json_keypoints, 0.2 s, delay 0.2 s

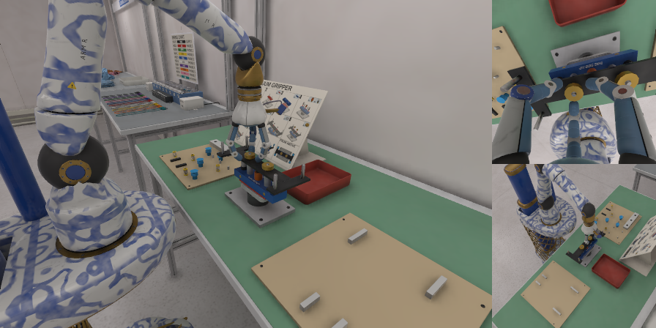R 448 -25 990, 0 0 -100, -70 -71 0, 42, tips 0 -29 147, 25 15 147, -25 14 147. Base. Camera 92 -544 1269, 49 75 -44, 83 -56 -1
{"arm": {"points": [448.1, -25.2, 1110.4, 469.4, -3.1, 990.3, 426.0, -47.2, 990.4], "thumb": [0.0, -28.6, 146.7], "index": [25.2, 14.8, 146.8], "middle": [-25.2, 14.4, 146.9]}, "base": [0.0, 0.0, 0.000]}

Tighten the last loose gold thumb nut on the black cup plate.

{"arm": {"points": [448.0, -24.8, 1110.7, 446.2, 5.5, 990.6, 449.5, -56.0, 990.8], "thumb": [0.0, -28.7, 146.7], "index": [25.2, 14.6, 146.9], "middle": [-25.8, 14.6, 146.9]}, "base": [0.1, 0.0, 0.000]}
